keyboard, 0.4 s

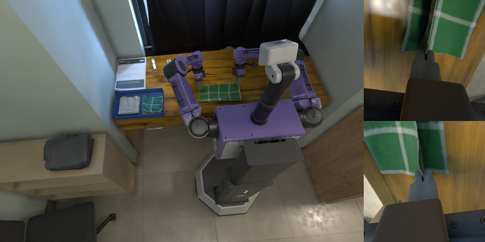R 330 1138 884, 6 94 -34, -8 34 94, 2. L 70 1139 861, 12 93 -33, 7 -34 -94, 2. Base. Camera 1179, -4 88 47, 100 4 0

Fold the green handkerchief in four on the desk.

R> f12 w7 k1 x2 L> f12 w7 k1 x2
